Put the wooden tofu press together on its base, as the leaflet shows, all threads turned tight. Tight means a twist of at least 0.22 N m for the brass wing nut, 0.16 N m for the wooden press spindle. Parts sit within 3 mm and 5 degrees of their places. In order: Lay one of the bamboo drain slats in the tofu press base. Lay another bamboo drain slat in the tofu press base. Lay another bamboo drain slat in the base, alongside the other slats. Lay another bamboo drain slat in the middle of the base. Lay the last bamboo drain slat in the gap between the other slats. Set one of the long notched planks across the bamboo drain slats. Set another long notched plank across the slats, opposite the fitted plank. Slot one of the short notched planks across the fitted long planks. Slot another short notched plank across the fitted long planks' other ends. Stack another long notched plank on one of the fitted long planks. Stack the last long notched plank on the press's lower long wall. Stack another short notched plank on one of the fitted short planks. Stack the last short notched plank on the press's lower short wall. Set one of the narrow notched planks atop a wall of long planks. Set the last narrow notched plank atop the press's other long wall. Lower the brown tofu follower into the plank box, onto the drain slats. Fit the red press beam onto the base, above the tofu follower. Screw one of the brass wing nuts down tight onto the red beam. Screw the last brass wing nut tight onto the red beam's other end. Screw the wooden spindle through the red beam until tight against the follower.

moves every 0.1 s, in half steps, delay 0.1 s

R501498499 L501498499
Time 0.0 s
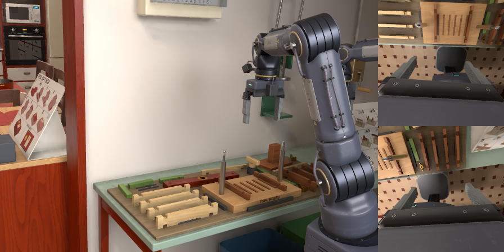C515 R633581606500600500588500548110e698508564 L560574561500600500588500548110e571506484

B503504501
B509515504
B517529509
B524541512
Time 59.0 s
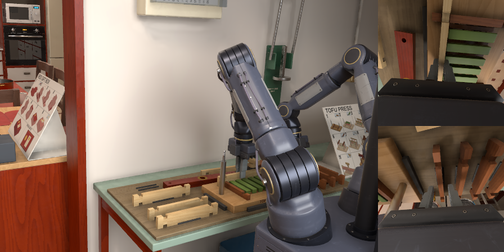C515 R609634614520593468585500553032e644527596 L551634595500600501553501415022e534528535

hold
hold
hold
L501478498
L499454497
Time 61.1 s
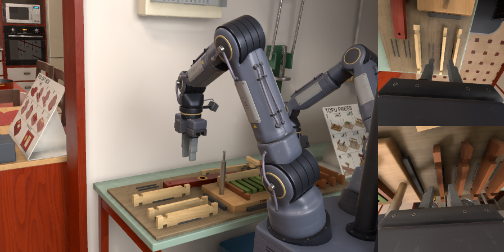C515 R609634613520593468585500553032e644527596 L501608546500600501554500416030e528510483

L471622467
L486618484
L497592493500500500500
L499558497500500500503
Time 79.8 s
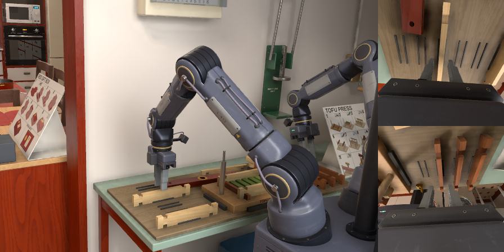C515 R620628621520592468584500554032e650526595 L483635565501600500553499415031e508529507

R501526498
hold
hold
hold
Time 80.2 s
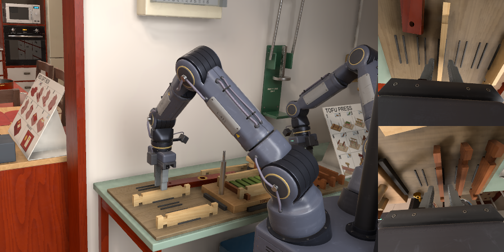C515 R620634621520593468584500554032e649527597 L483635565501600500553499415031e508529507

hold
hold
R499498497
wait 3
R501510498
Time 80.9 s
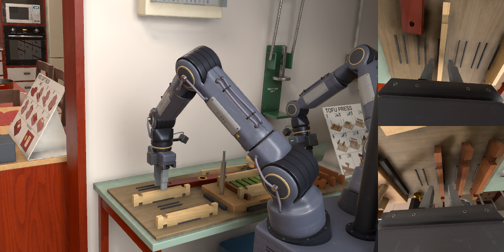C515 R620633621520593468584500554032e649527597 L483635565501600500553499415031e508529507

R501522498
R504530498500502500500
R501528498
R501516498
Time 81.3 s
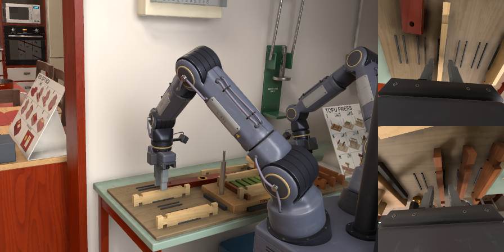C515 R620639621520593468585500553032e648530599 L483635565501600500553499415031e508529507

hold
hold
R501498498502500501468
hold
R501498498500500500500
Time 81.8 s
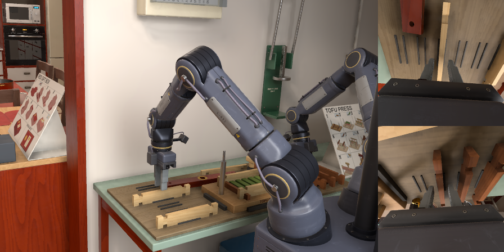C515 R620640620520593469585500553032e648530599 L483635565501600500553499415031e508529507

hold
hold
hold
hold
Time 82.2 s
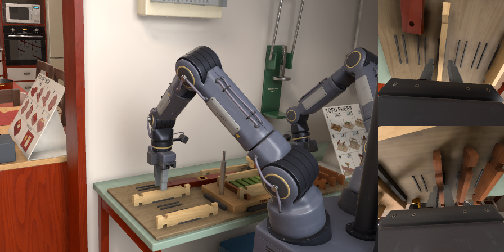C515 R620639620520593468585500553011e648530599 L483635565501600500553499415031e508529507

hold
R501480498
R501456498
R500422500
R500398500
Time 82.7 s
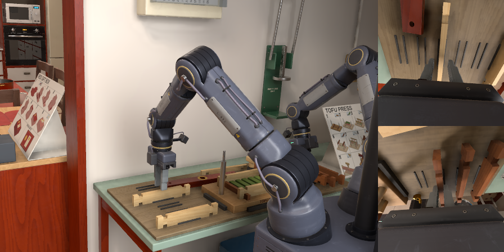C515 R620631621520593469585500553011e649526595 L483635565501600500553499415031e508529507

R498386496
R494384491
R481386485
R465388477
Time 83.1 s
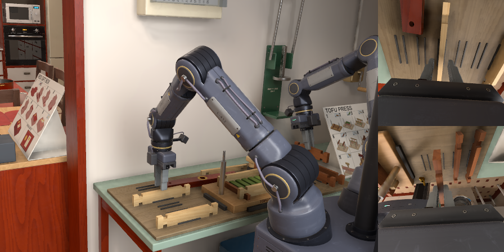C515 R618607619520593469585500553011e653517585 L483635565501600500553499415031e508529507

R441404462
R422424451
R407452441
R398474437
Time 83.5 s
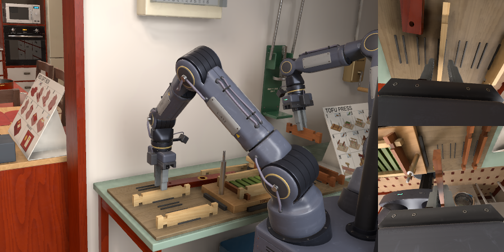C515 R603591610520593469585500553011e649514581 L483635565501600500553499415031e508529507

R391490433e448510512
R390498430
R390502430
R393502434
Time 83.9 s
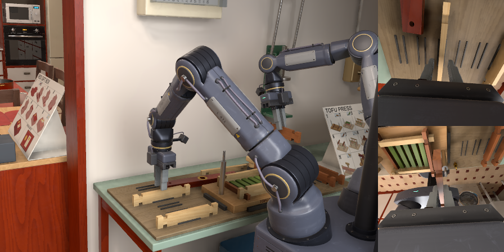C515 R580590597520593469585499553011e637516582 L483635565501600500553499415031e508529507

R393504434
R394508435
R397524434
R406540440
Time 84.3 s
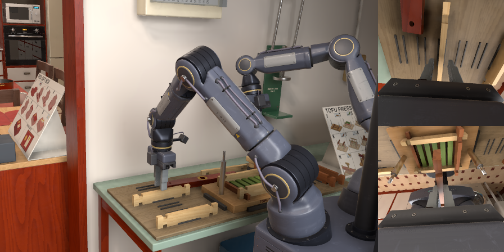C515 R558593583520593469585499553011e620521582 L482635565501600500553500415031e508529507

R422564451
R443582463
R463596476
R481590488
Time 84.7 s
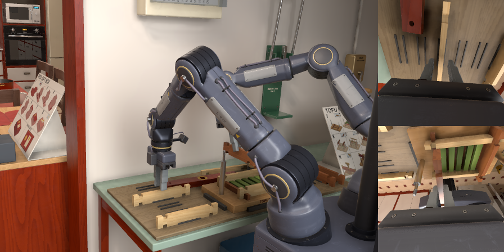C515 R544608575520593468585499553011e606529581 L482635564501600500553499415031e508529507

R493574496
R500548500
R503526499
R503516499
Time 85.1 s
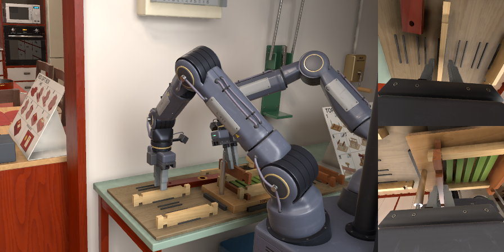C515 R543620574520593468585500553011e602534583 L482635564501600500553499415031e508529507

R503508499
hold
hold
hold
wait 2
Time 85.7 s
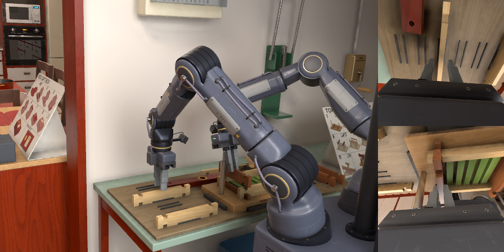C515 R543621574520593468585500553011e602534583 L482635564501600500553499415031e508529507

R504498500
hold
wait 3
R504502500
R503506502501500503500
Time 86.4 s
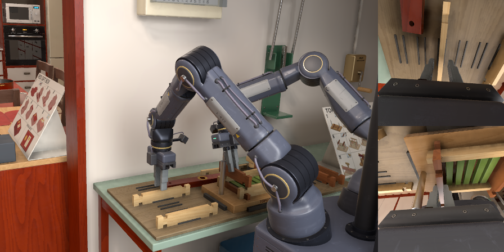C515 R543621574520593468585500553011e602534583 L482635564501600500553499415031e508529507

R502510501
R503510499
R504510498
R503510499
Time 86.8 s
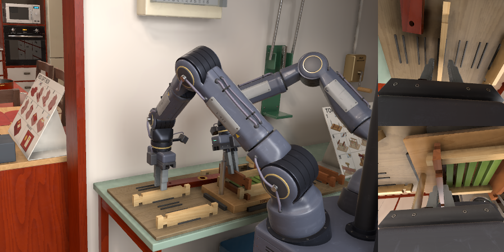C515 R543624574519593469585501553011e602534583 L482635564501600500553499415031e508529507

R503510499
R503510499
R503508499
R503508499
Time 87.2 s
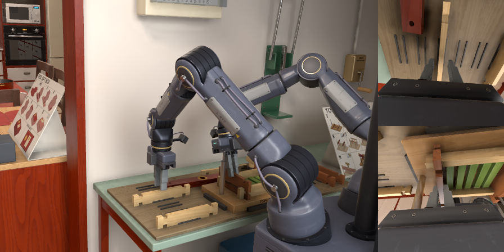C515 R543626574519593469585501553011e602535584 L482635564501600500553499415031e508529507

R503510499
R503510499500500500511e497512508
Re497510508
hold
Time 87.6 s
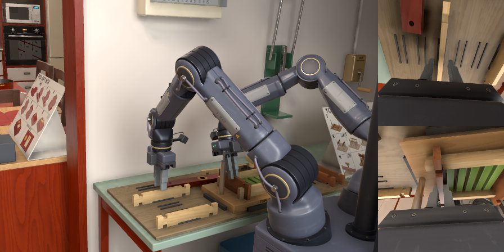C515 R543628575519593468585501553013e601537585 L482635564501600500553499415031e508529507

hold
hold
hold
R503476499 L503510499
R504450500 L503522499501498503500
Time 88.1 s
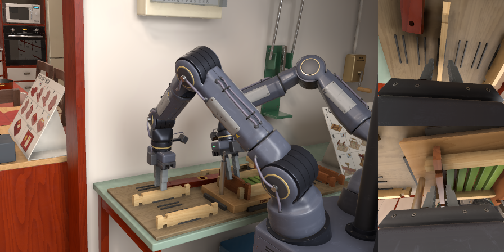C515 R543628574519593469585500553022e602536585 L482635565501600500553500415031e507529507

R510416504 L504530498
R521394511502500501500 L504526498502500501469
R543392522505500503500 L501514498
R566402535507500504503
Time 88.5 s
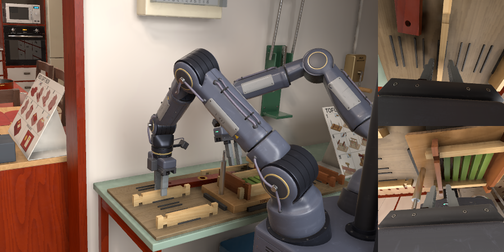C515 R547607577518594470585501553022e610527582 L483641564500600500554500416028e506531509

R589426550508500505500 L502498501
R606450560511500505504
R617476565511500505500 L503498499
R619492566510498506504
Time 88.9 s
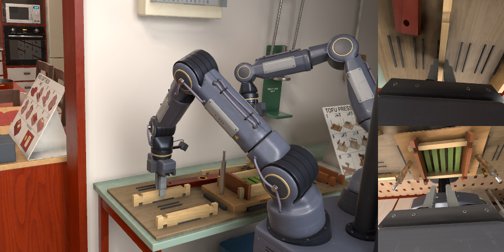C515 R564596587514596476585501553026e631516580 L483641564500600501554500416011e506531509

R622500568512500508500
R622500568513500506500
R617500565513500506500
R620500569513500506503
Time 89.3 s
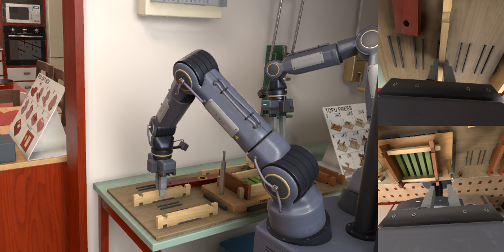C515 R589596601509598484585501553027e651511575 L483641564500600501554500416011e506531509

R621502567513500509500
R617508565512500508500
R617526565513500506500
R608548562513500506500
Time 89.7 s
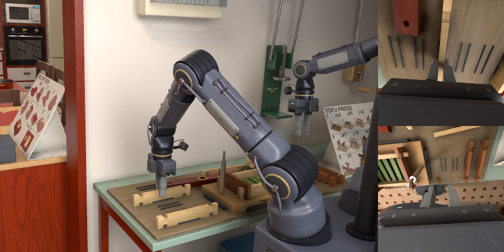C515 R613598615503600493585501553030e664509568 L483641564500600501554501416011e506531509

R591580551511500505500
R572608539508500503503
R544624523
R520620510503500502500
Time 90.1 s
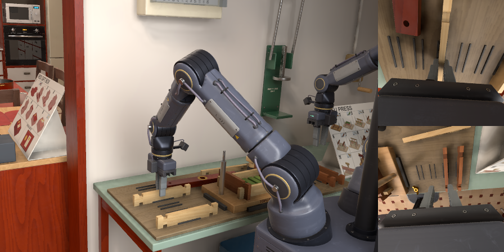C515 R631616625501600499585500553030e664512574 L483641564500600501554501416011e506531509

R506596502
R501566498e489526543
R498528499e498514522
hold
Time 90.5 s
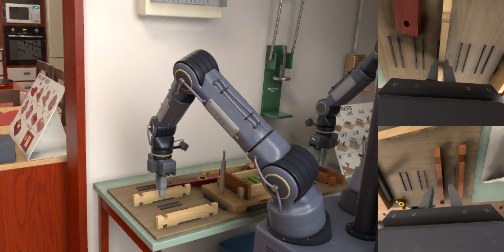C515 R632634626500600500585500553033e662517583 L483641564500600501554501416011e506531509

hold
hold
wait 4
R499500497 L498498499
hold
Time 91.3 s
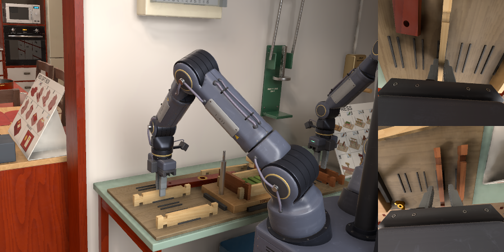C515 R632634626500600500585500553033e662517583 L483641564500600501554501416011e506531509

hold
hold
L501480498
L503456499
L512424503
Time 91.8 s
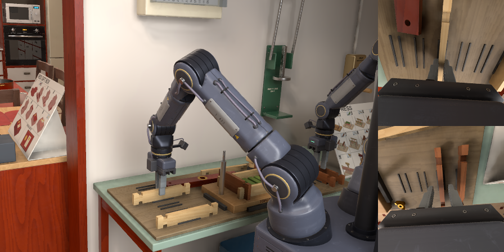C515 R632635626500600500585500553033e662517583 L482637564500600501554501416011e507529507

L527406510
L551404521
L577418532
L597448541
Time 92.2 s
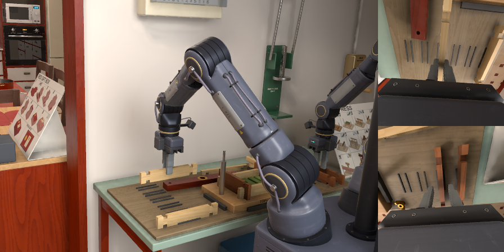C515 R632634626500600500585500553033e662517583 L492619569500600501554501416011e515521504

L612470548
L615488550
L615492550
L618494549
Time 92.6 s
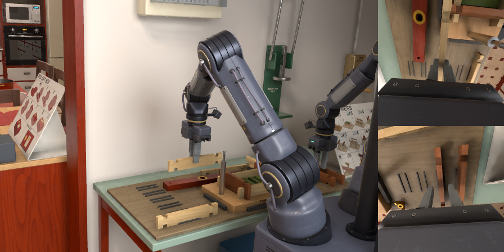C515 R632635626500600500585500553033e662517583 L515615579499600500554501416011e522519510

L618494549
L620494550
L615496550
L602498544
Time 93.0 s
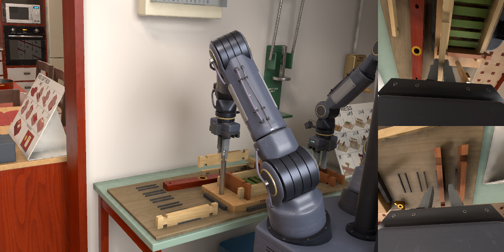C515 R632635626500600500585500553033e662517583 L539614590499600500554501416011e530519520

L588500537
L553510522
L525520509
L504522500
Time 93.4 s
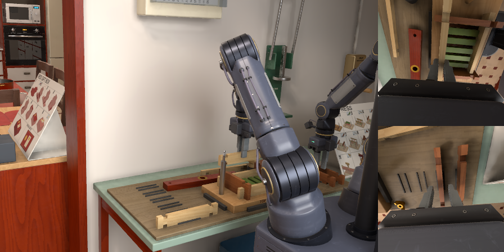C515 R632635626500600500585500553033e662517583 L552616595500600500554500416011e535521528

L499516497
hold
hold
hold
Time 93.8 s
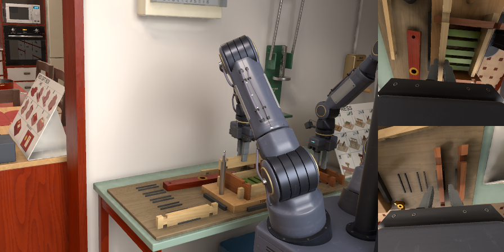C515 R632635626500600500585500553033e662517583 L552618595500600501554501416011e535522528

hold
L499500497
L499502497498500499500
L499506497
L499508497
L499508497
